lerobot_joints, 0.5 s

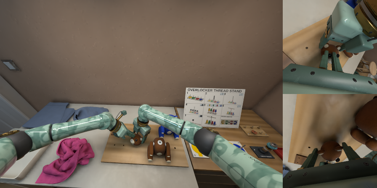R joints 60 3 -75 64 96 -98 -46, 453 35 64, -16 18 -97, -74 -67 0, 77. L joints 58 41 -82 98 95 -50 -169, 446 75 94, 9 -62 -78, -77 -54 34, 12. Torso joints 367. Base. Camera 142 4 657, 79 4 -62, 5 -100 0
{"right_j1.pos": 59.9, "right_j2.pos": 3.1, "right_j3.pos": -74.8, "right_j4.pos": 63.8, "right_j5.pos": 96.0, "right_j6.pos": -97.6, "right_j7.pos": -46.2, "right_grip.pos": 70, "left_j1.pos": 58.1, "left_j2.pos": 41.3, "left_j3.pos": -82.2, "left_j4.pos": 97.6, "left_j5.pos": 94.7, "left_j6.pos": -49.7, "left_j7.pos": -169.4, "left_grip.pos": 11, "t1.pos": 367.4, "forward.pos": 0.0, "left.pos": 0.0, "turn_left.pos": 0.0}

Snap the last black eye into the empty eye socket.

{"right_j1.pos": 59.9, "right_j2.pos": 3.1, "right_j3.pos": -74.8, "right_j4.pos": 63.8, "right_j5.pos": 96.0, "right_j6.pos": -97.6, "right_j7.pos": -46.2, "right_grip.pos": 70, "left_j1.pos": 57.6, "left_j2.pos": 40.7, "left_j3.pos": -82.3, "left_j4.pos": 97.1, "left_j5.pos": 94.0, "left_j6.pos": -49.3, "left_j7.pos": -169.5, "left_grip.pos": 0, "t1.pos": 367.4, "forward.pos": 0.0, "left.pos": 0.0, "turn_left.pos": 0.0}
